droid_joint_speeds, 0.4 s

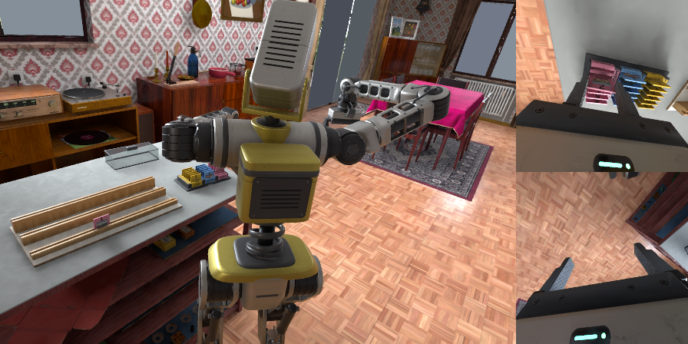R joints -12 115 19 116 -65 85 -149, 350 -356 270, 0 0 -100, 0 100 0, 110. L joints 73 3 -73 47 65 -97 73, 551 61 77, -6 10 -99, -52 85 12, 47. Torso joints 417. Base. Camera -728 207 684, 87 -21 -44, -19 -98 10

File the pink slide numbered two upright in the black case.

[0.00, 0.00, 0.00, 0.00, 0.00, 0.00, 0.00, 0.00, -0.03, -0.01, -0.01, -0.03, -0.02, 0.04, -0.03, 0.61, 0.000, 0.000, 0.000, 0.000]
